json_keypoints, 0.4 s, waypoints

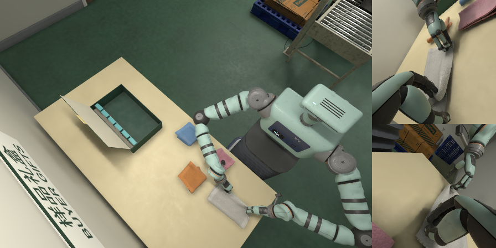R 430 -49 16, 0 1 -100, -1 100 1, 7, tips 14 32 101, 18 49 103, 3 55 104. L 419 140 37, 0 0 -100, -71 71 0, 40, tips 13 -13 104, 18 -66 105, 4 -66 105. Base. Camera 766 -162 1257, -34 -23 -91, -69 72 7
{"right": {"points": [430.6, -50.0, 136.2, 430.3, -63.1, 16.2, 430.1, -35.7, 16.3], "thumb": [13.6, 32.4, 101.4], "index": [17.8, 49.5, 103.2], "middle": [3.3, 55.2, 104.0]}, "left": {"points": [418.7, 139.9, 157.4, 397.7, 161.4, 37.4, 440.1, 118.8, 37.4], "thumb": [12.9, -13.1, 104.4], "index": [18.0, -66.0, 104.9], "middle": [3.7, -65.7, 105.5]}, "base": [0.0, 0.0, 0.000]}

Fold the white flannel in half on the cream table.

{"right": {"points": [430.2, -49.7, 132.7, 429.9, -65.7, 12.6, 429.6, -32.6, 12.8], "thumb": [12.6, 27.6, 104.1], "index": [17.8, 52.1, 104.9], "middle": [3.3, 54.6, 104.5]}, "left": {"points": [418.8, 139.9, 157.4, 397.9, 161.1, 37.4, 439.9, 119.0, 37.4], "thumb": [12.9, -13.3, 104.4], "index": [16.9, -64.0, 105.9], "middle": [4.1, -66.3, 105.7]}}
